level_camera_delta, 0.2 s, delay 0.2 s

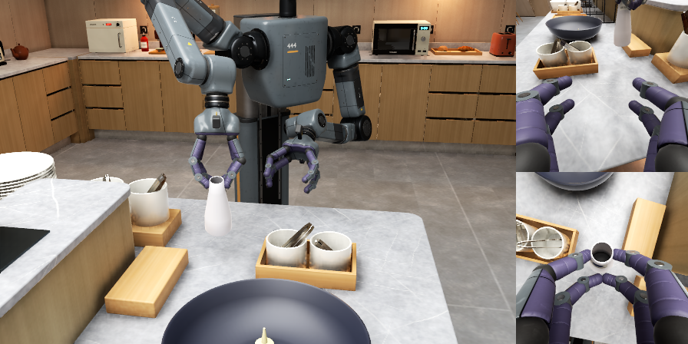R -107 447 1102, -2 94 -34, -100 -5 -8, 28, tips 22 -24 175, 22 24 175, -22 8 170, -22 -8 170. L 79 543 1339, -36 44 -83, -92 -1 39, 99, tips 22 59 176, 22 -59 176, -22 -59 176, -22 59 176. Camera 666, -1 36 93, 100 2 0

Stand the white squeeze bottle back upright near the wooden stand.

R470500460488550507485t500515495i500478492m500495498r500505498 L499500500500500500501t500500500i500500500m500500500r500501500
